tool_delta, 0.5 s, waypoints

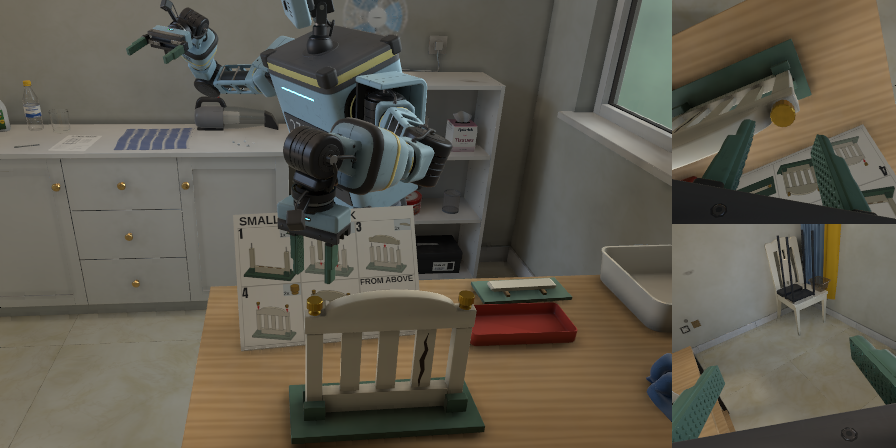R -496 272 1587, -40 29 -87, -92 -9 39, 110. L -24 489 833, 1 100 1, -87 1 49, 50. Base. Camera 812, 1 43 90, 100 -3 0

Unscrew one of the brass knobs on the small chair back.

R500500500 L501501517501501500490 B500500500
